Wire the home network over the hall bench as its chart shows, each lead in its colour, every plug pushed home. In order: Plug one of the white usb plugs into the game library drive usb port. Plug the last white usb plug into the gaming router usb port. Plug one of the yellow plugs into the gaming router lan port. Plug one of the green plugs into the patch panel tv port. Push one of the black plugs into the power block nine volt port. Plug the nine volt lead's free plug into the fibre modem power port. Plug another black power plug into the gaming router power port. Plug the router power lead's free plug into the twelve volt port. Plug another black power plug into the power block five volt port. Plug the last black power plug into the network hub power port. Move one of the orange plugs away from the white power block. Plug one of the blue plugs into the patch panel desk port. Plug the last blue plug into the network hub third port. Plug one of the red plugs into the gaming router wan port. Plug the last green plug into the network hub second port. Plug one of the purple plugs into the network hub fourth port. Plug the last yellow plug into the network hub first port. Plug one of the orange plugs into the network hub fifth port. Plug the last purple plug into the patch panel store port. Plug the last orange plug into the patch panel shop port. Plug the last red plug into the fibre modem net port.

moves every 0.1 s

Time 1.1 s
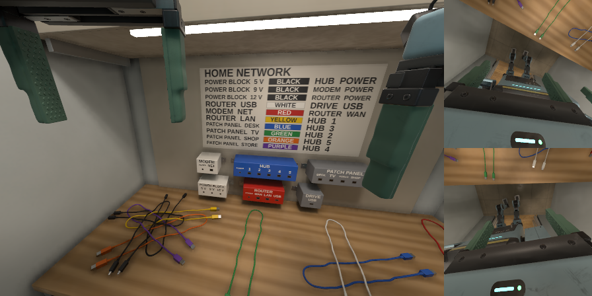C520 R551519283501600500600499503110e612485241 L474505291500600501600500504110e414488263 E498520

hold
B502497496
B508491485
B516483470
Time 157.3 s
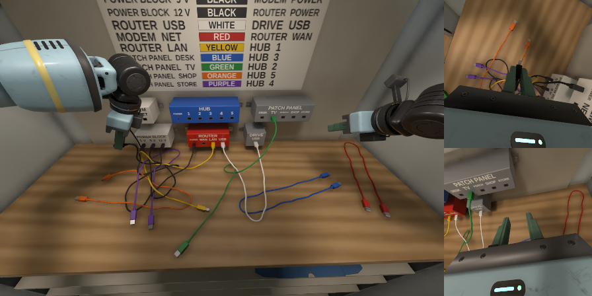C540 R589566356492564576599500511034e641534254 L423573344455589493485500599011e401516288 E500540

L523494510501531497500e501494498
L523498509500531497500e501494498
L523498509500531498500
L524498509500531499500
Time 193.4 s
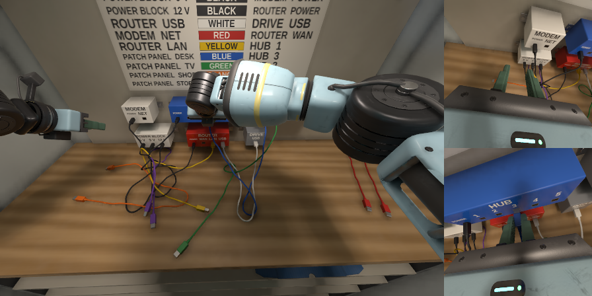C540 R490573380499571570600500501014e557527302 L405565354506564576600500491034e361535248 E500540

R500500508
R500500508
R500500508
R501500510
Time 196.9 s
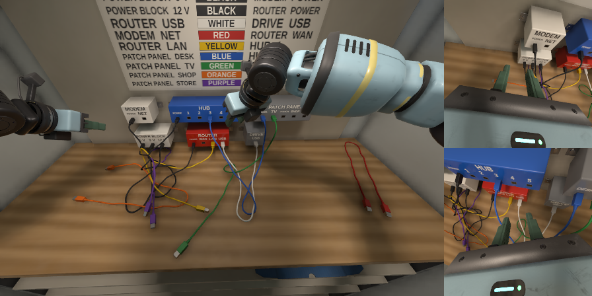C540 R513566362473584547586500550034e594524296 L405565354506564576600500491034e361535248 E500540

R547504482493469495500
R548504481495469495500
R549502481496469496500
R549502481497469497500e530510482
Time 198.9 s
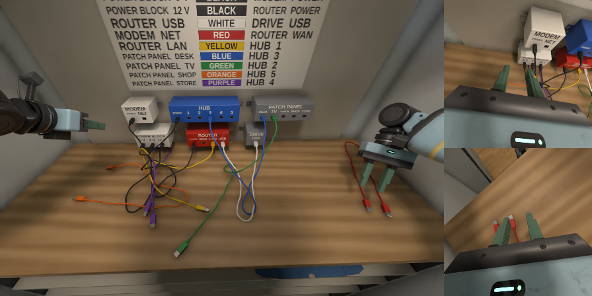C540 R613600325473581448411500545034e626549278 L405565354506564576600500491034e361535248 E500540

R516512495499491500500e497499505
R508505498499495500500
hold
hold
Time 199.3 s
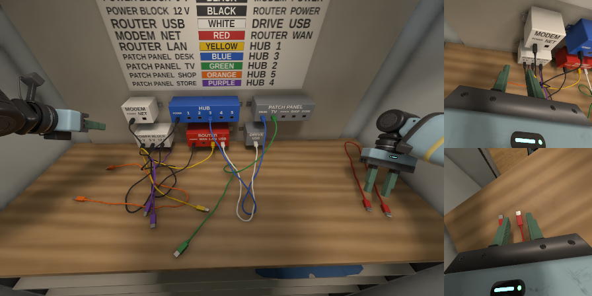C540 R619604324479579443406500534034e625549279 L405565354506564576600500491034e361535248 E500540

hold
hold
R500509500
R501518500501501500500
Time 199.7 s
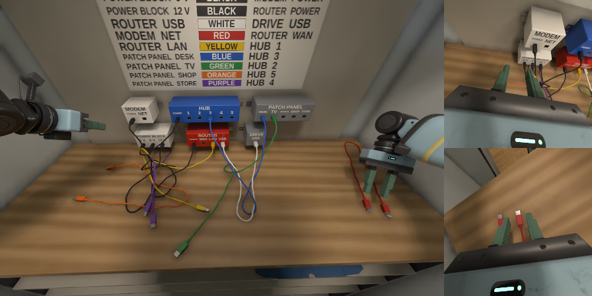C540 R619606324479580443406500534034e625549279 L405565354506564576600500491034e361535248 E500540

R501521500
R501520500500501499500
R500517499500501499500
R499514498
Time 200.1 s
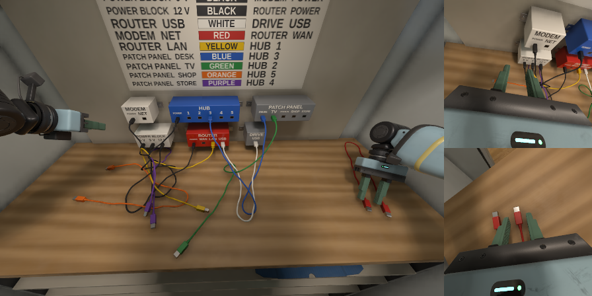C540 R619614323479580443406501535034e624553279 L405565354506564576600500491034e361535248 E500540

R499510498
R499508498
R500504499
hold
hold
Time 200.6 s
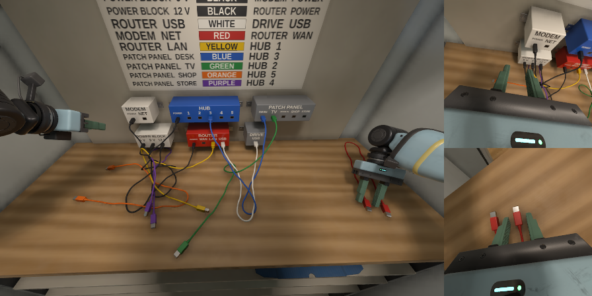C540 R619617323479580444406501535034e624554279 L405565354506564576600500491034e361535248 E500540

hold
R500502500500500501466
R500501500
hold
hold
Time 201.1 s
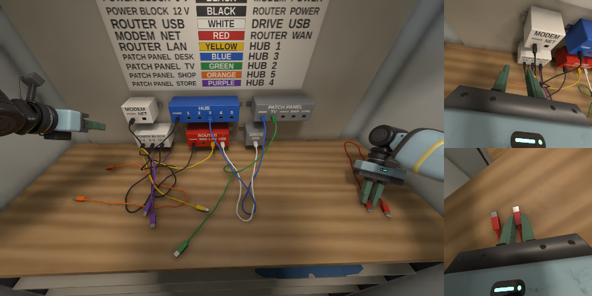C540 R620617323479580444407501536015e624555279 L405565354506564576600500491034e361535248 E500540

R498501500501500500500
hold
hold
hold
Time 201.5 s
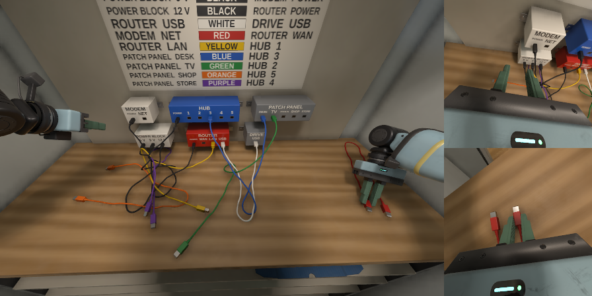C540 R619617323479580444406500535014e625554279 L405565354506564576600500491034e361535248 E500540

R502492506
R503480511
R501467517500502500500
R495460519501506499500e488478514
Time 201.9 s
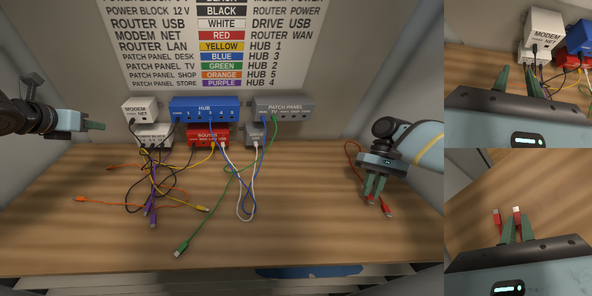C540 R620611326479580444407500536014e621552282 L405565354506564576600500491034e361535248 E500540

R478458518503514498500e499473503
R461460514505522497500e513476488
R452464510505526497500e517482484
R449466509505528497500e516485482
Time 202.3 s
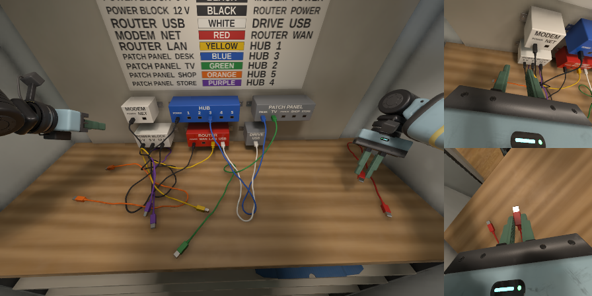C540 R608594333470584455418501557014e624542279 L405565354506564576600500491034e361535248 E500540

R446468509504529496500e512487485
R445471509503530496500e508488489
R445475509502531497500e504486493
R444480509502531497500
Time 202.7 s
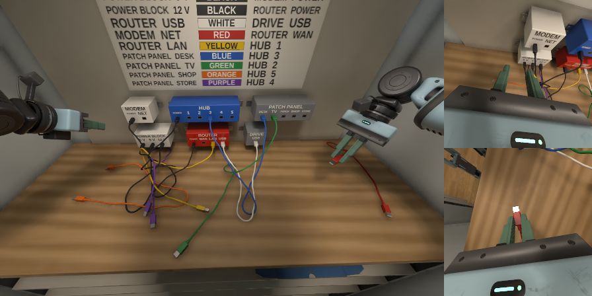C540 R586581337460589476450501586014e628535275 L405565354506564576600500491034e361535248 E500540

R443485510501531497500
R443489510501531498500
R443489510500531499500e489486509
R444489509500532499500
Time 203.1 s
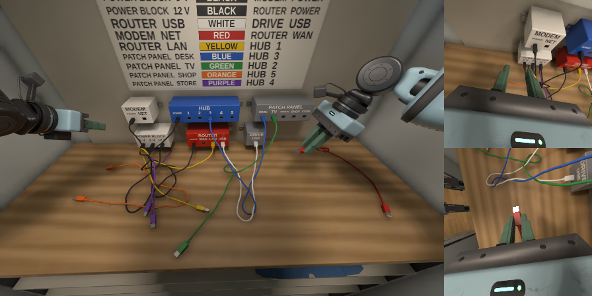C540 R558575341458591500499500600014e624531278 L405565354506564576600500492034e361535248 E500540

R444491509500532500500
R445493509500531501500
R445494509501531502500e472480517
R445495509501532502500e465475518
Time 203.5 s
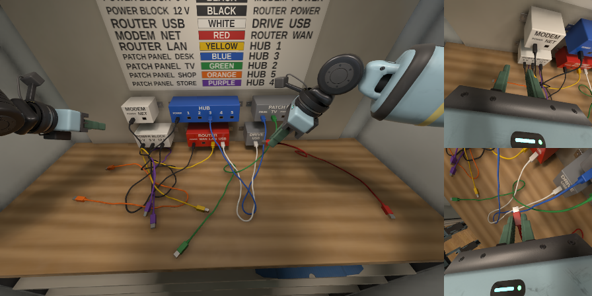C540 R534571345462591519544499590014e614523285 L405565354506564576600500492034e361535248 E500540

R445497509502532503500e461477518
R446501509502531503500e455479518
R448509509503531503500e448482518
R448517510505531503500e441487518
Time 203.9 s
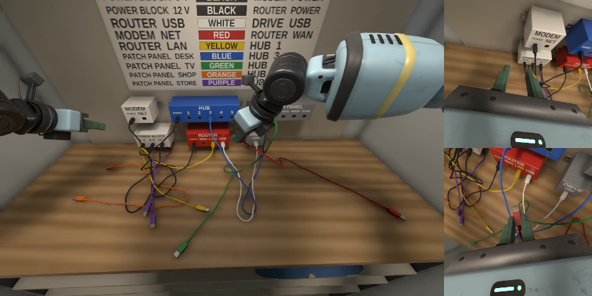C540 R514571348470589535576500565014e594514293 L405565354506564576600500492034e361535248 E500540

R449524509506531504500e437495517
R450527509507530503500e431501514
R453530510507530502500e427510511
R456531511507528502500e426518507
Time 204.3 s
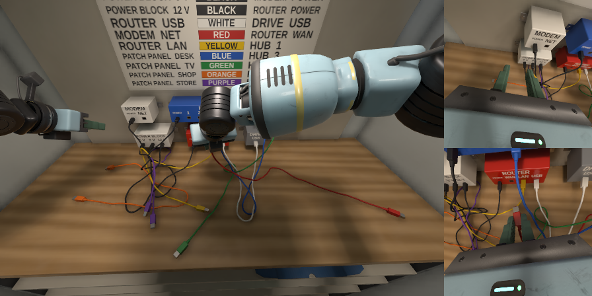C540 R490583353489583555598499520014e565514298 L405565354506564576600500492034e361535248 E500540

R469533517505520501500
R483535523503511500500
R495532528
R500526528
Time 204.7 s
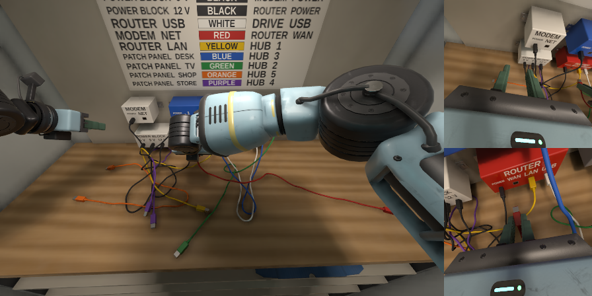C540 R480597361500580560600499501014e547526300 L405565354506564576600500492034e361535248 E500540

R502520526
R502516522500501500500
R502512517
R501509512e494508499
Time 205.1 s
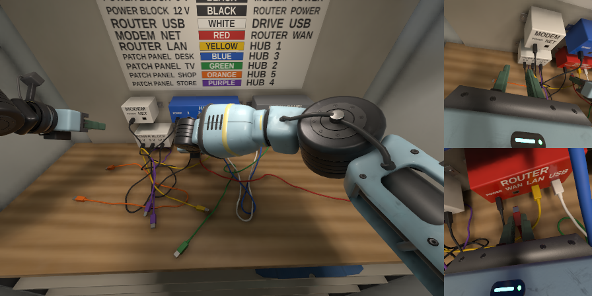C540 R480604371500580560600499500014e543535301 L405565354506564576600500492034e361535248 E500540

R501505506
R500501502
hold
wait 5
R501499501
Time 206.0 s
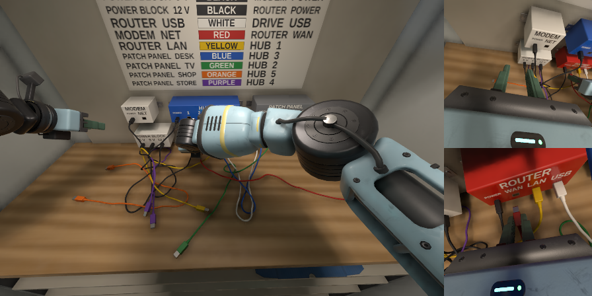C540 R480605372500580560600499500014e542536301 L405564354506564576600500491034e361535248 E500540

R502499503
R502498505
R502498505500499501500
R502497504
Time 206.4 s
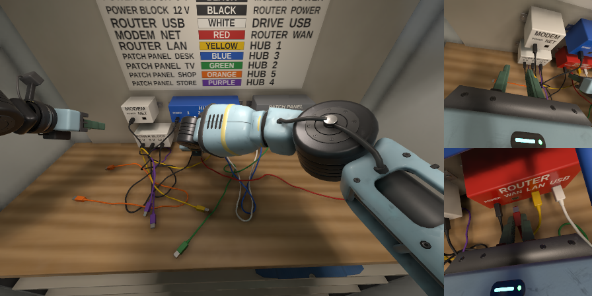C540 R481604374500580560600500501014e543536301 L405564354506564576600500491034e361535248 E500540

R502497504
R502498505
R501499505
R501499506
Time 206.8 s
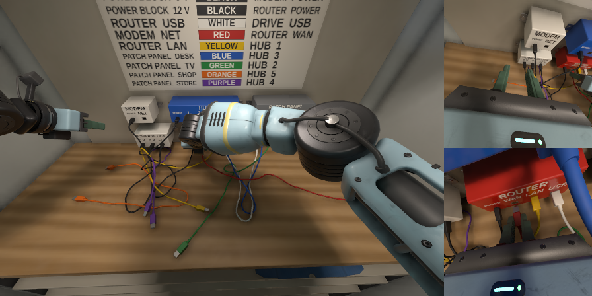C540 R482603376499580560600500501014e543536301 L405564354506564576600500491034e361535248 E500540

R500499506
R500500505
R500500505
R500500506
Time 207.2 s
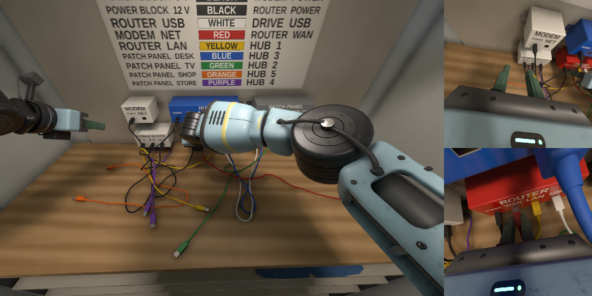C540 R482603378499580560600500501014e542538301 L405564354506564576600500491034e361535248 E500540

R500501507
R500501507
R500501508
R500501509
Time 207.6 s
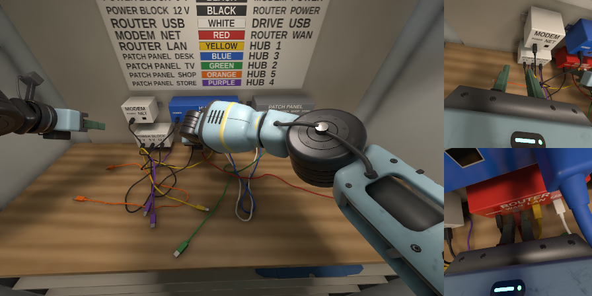C540 R482603380500580560600500501014e540539301 L405564354506564576600500491034e361535248 E500540

R500501510
R501501512
R500501512
R500501502500500500500
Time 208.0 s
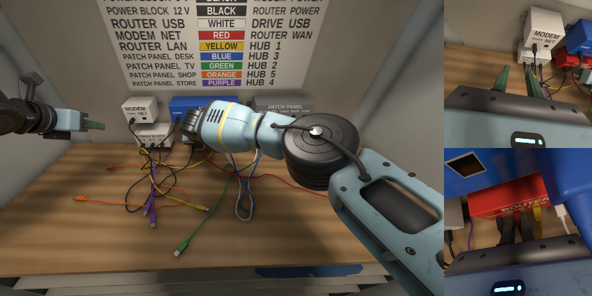C540 R481603382500580559600500501014e538541301 L405564354506564576600500491034e361535248 E500540

hold
hold
R500501502
hold
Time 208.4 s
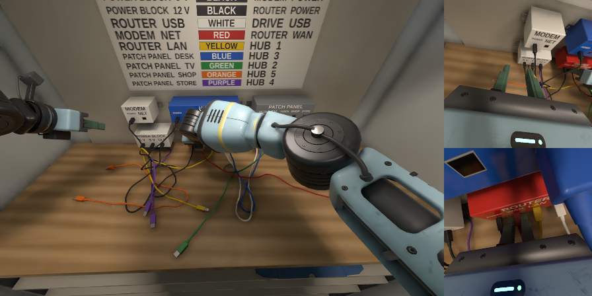C540 R482603381500580560600500501014e539540300 L405564354506564576600500491034e361535248 E500540

hold
R500501501
hold
hold
hold
R500500500
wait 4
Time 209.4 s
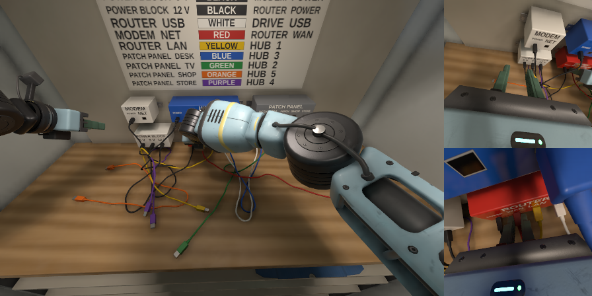C540 R482603381500580560600500501014e540540300 L405564354506564576600500491034e361535248 E500540

R500500500500500500512
hold
hold
hold
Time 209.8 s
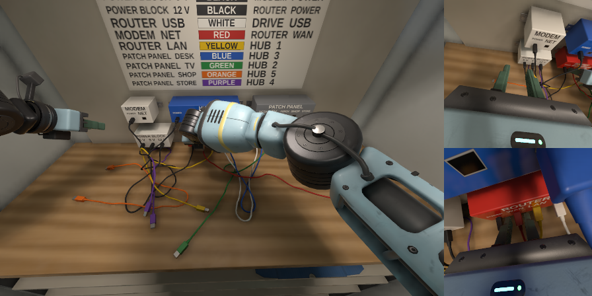C540 R482603381500580560600500501026e540540300 L405564354506564576600500491034e361535248 E500540

R500496496
R500488489
R501476479
R501466469500499501500
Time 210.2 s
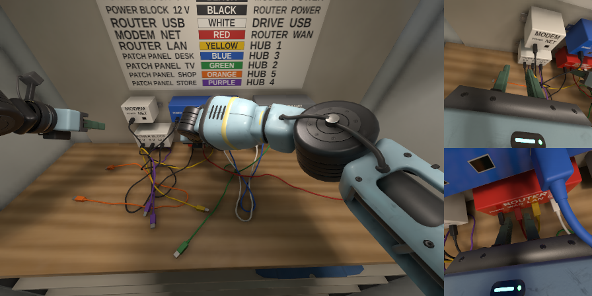C540 R482598376500580560600500501026e544534301 L405565354506564576600500491034e361535248 E500540

R501459463e523458497
R500454460499498500500e520456493 Le501500500
R499456459497490499504e523461492
R497464459494479499500
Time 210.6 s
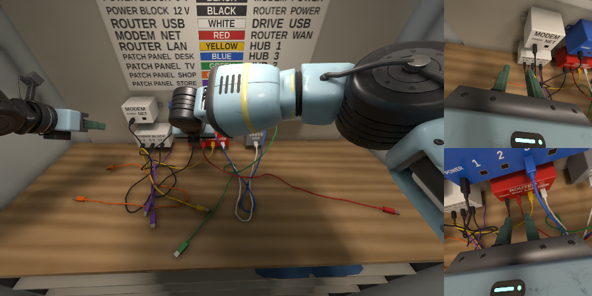C540 R482579360495580559600500508028e554517299 L405565354506564576600500491034e361535248 E500540

R496477462492471498504
R496485467492468498500
R495494470493467497500
R495502470494467497500e521507502
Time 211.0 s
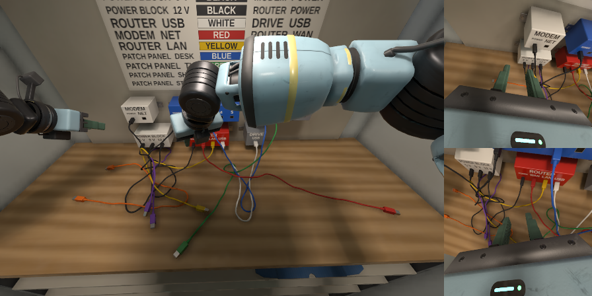C540 R480572345475587544587500550032e567514299 L405564354506564576600500491034e361535248 E500540

R496509470495467497500e518511503
R497515470496466497500e516515504
R498519470498466497500
R498521471499467498500
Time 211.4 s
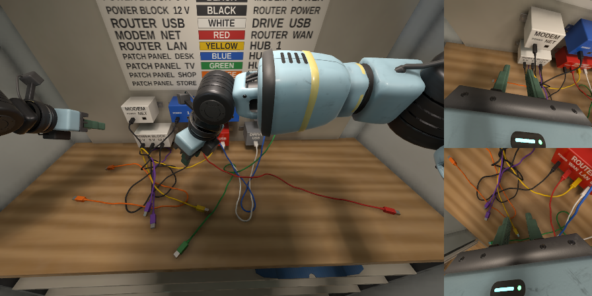C540 R479577333464590525557500582032e574520300 L405564354506564576600500491034e361535248 E500540

R498522470500467500500
R498523470500467502500
R498522470500467503500e508526504
R498522471500467504500e507527503
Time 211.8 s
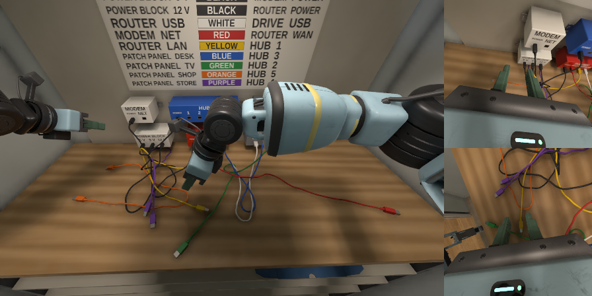C540 R478586320456590505512500599032e578531302 L405565354506564576600500491034e361535248 E500540

R498521470500467506500e508531502
R498521470498467509500e505535502
R498520471497468510500
R499520471495469511500
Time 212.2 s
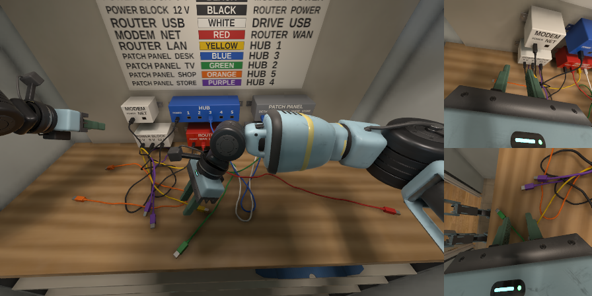C540 R477595307450585480463500593032e580545303 L405565354506564576600500491034e361535248 E500540

R500517472494472511500
R500516476493476510500
R500512481494480507500
R500509486496485505500
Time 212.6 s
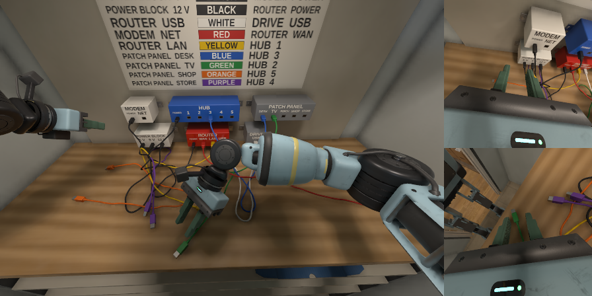C540 R477602296452574453431500572032e578560302 L405564354506564576600500491034e361535248 E500540

R500505491497491503500
Re497501500
hold
hold
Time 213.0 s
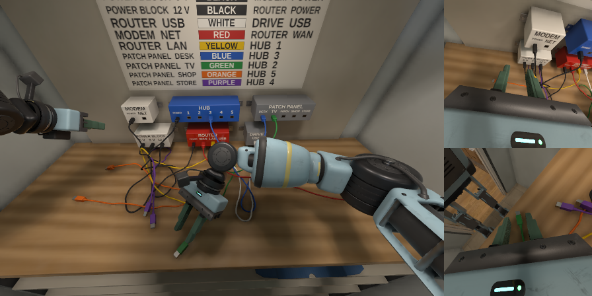C540 R477604293455570445423500564032e576562302 L405564354506564576600500491034e361535248 E500540

R500501500
hold
hold
hold
R500508499
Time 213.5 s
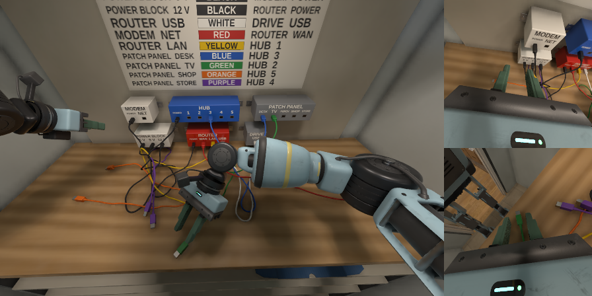C540 R477605293455571445423500564032e576562302 L405564354506564576600500491034e361535248 E500540

R500517498
R500520497
R499518497
R499516498501499500500
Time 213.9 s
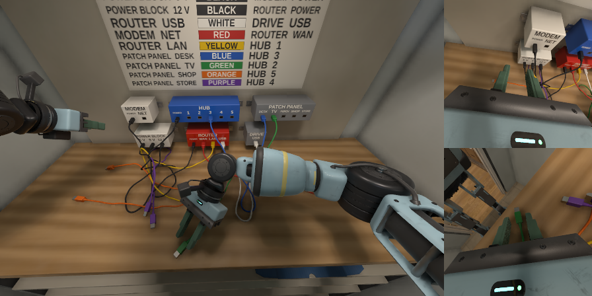C540 R477613292455571445423500564032e576567301 L405564354506564576600500491034e361535248 E500540

R499514498
R499510498e498502500
R499508499
R499504500
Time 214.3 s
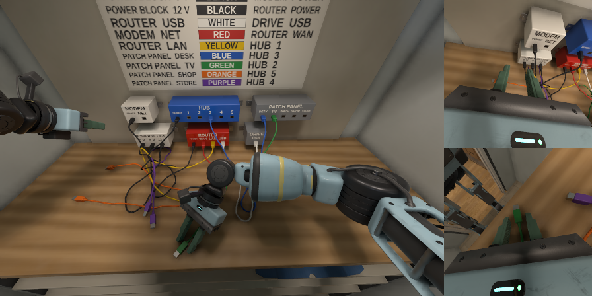C540 R477616291455571445422500563032e575568300 L405564354506564576600500491034e361535248 E500540

hold
hold
R499501500500501500468
hold
R499500500
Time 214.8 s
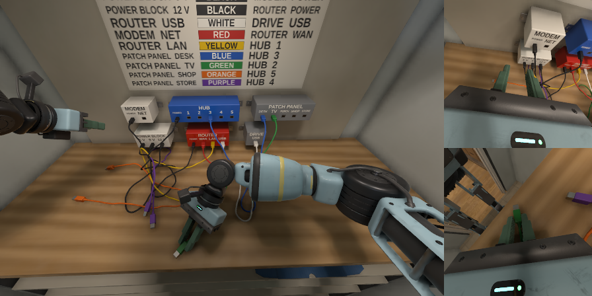C540 R477617291455571445423500563016e575568300 L405564354506564576600500491034e361535248 E500540

hold
hold
hold
R504490504
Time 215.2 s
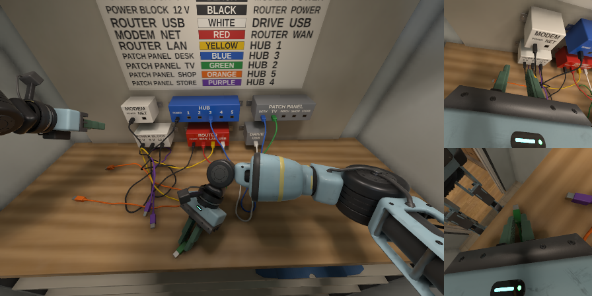C540 R477617291455571446423500564014e575568300 L405564354506564576600500491034e361535248 E500540

R508478510
R512466518501503499500
R512460522502508497500e514471504
R507463526505517494500e514463504
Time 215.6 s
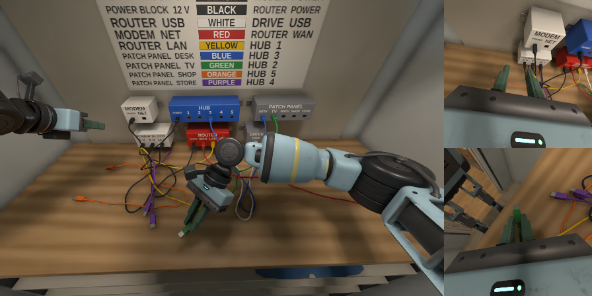C540 R481601299453574452429500570014e580561301 L405564354506564576600500491034e361535248 E500540

R501471528507525491500e511461503
R498478528507529489500e506461502
R497480527507530489500
R498480527505531490500
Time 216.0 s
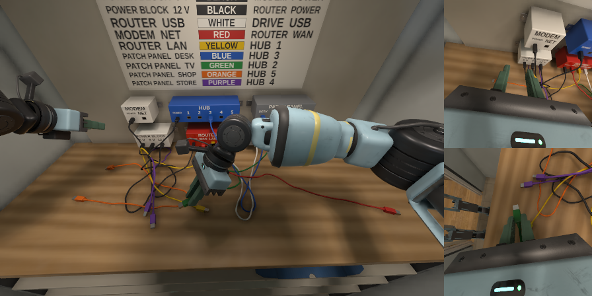C540 R480592311450585482465499594014e583544302 L405564354506564576600500491034e361535248 E500540

R498480527503531491500
R498481528501532493500e491466498
R498481528500533494500e489467497
R498480527499533496500e486471497
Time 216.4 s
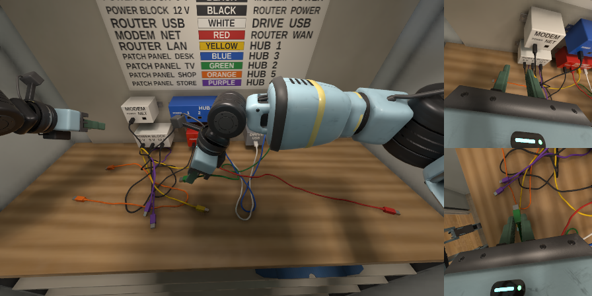C540 R480583324456590506512499599014e579529302 L405565354506564576600500491034e361535248 E500540

R498481527499532497500e487473496
R499481527500532500500
R499481527501533502500
R499481527502533503500
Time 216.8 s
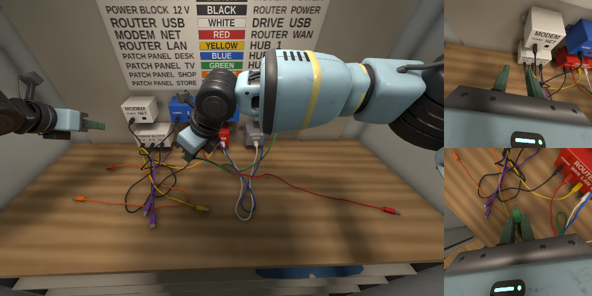C540 R479575335463589526557500582014e574519300 L405564354506564576600500491034e361535248 E500540

R499482527503533504500
R498484527505532505500e483481494
R499486527507532505500e480481493
R499489526510531505500e479484493
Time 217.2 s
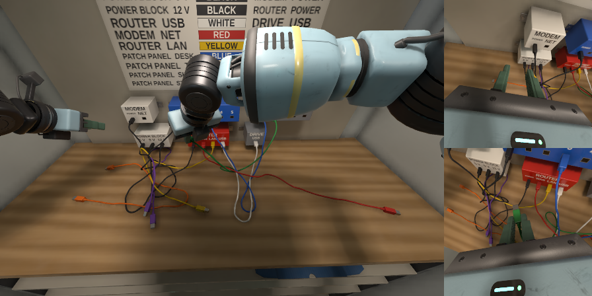C540 R479568347475584548588500547014e566511297 L405564354506564576600500492034e361535248 E500540

R500492526512530505500e475488494
R501493524512527504500
R502496523510524503500
R502503527508519502500
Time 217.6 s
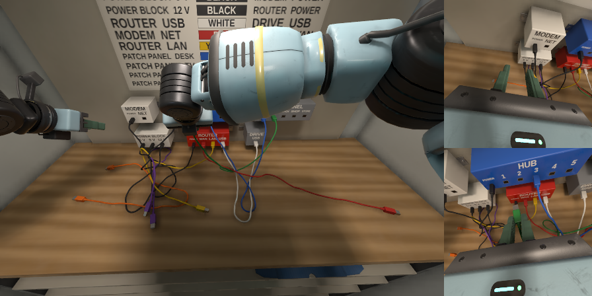C540 R479566358493573568599500510014e555508296 L405564354506564576600500492034e361535248 E500540

R501510530506513501500
R500515528503507500500e482515503
R500515523
R500512517
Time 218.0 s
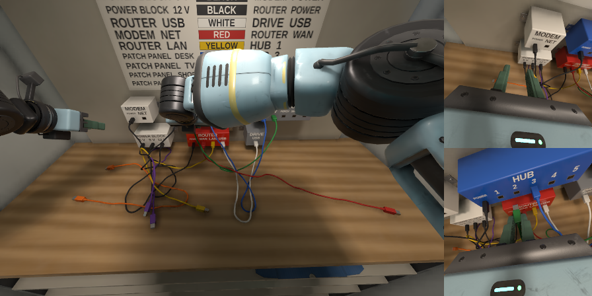C540 R479571368499571571600500501014e547515297 L405565354506564576600500492034e361535248 E500540

R501509512
R500505506
hold
hold
hold
